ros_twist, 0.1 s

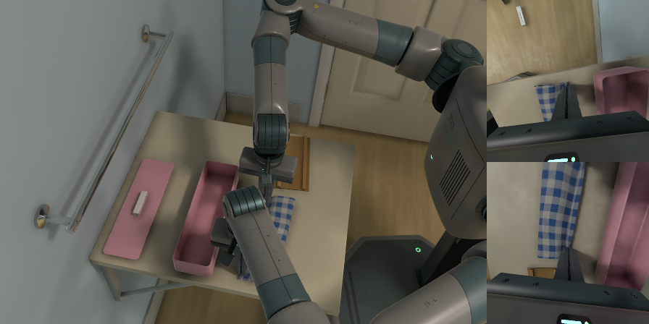R 519 -61 19, 0 0 -100, 96 -29 0, 2. L 583 133 19, 0 0 -100, 96 -29 0, 2. Base. Camera 616 648 1057, -3 -62 -78, -100 3 2

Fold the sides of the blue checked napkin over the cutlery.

right_twist: {linear: {x: 0.001, y: 0.004, z: 0.001}, angular: {x: 0.00, y: 0.00, z: 0.00}}
right_gripper: {position: 0.020}
left_twist: {linear: {x: 0.000, y: 0.000, z: 0.000}, angular: {x: 0.00, y: 0.00, z: 0.00}}
left_gripper: {position: 0.020}
cmd_vel: {linear: {x: 0.000, y: 0.000}, angular: {z: 0.00}}
